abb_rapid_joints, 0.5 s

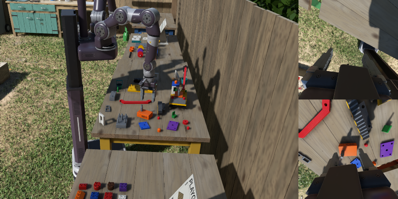R joints 39 53 22 111 3 -5 -97, 290 -375 914, -1 0 -100, 82 -57 0, 64. L joints 66 23 29 102 0 26 -65, 208 514 1071, 0 0 -100, 0 -100 0, 94. Torso joints 883. Base. Camera -118 -1798 1677, 25 85 -46, 96 -26 4
T_ROB_R: MoveAbsJ [38.8,52.8,22.0,110.8,3.4,-5.4,-97.2], vmax, fine, tool0;
T_ROB_R: g_MoveTo 64.3;
T_ROB_L: MoveAbsJ [65.6,23.0,29.0,102.2,-0.1,25.8,-65.5], vmax, fine, tool0;
T_ROB_L: g_MoveTo 94.0;
Set_torso [883.2];
Set_base [0.0,0.0,0.0];

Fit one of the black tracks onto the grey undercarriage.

T_ROB_R: MoveAbsJ [33.0,58.9,11.7,108.7,4.3,0.9,-102.2], vmax, fine, tool0;
T_ROB_L: MoveAbsJ [65.6,23.1,29.0,102.1,-0.1,25.9,-65.5], vmax, fine, tool0;
Set_base [0.1,0.0,0.0];
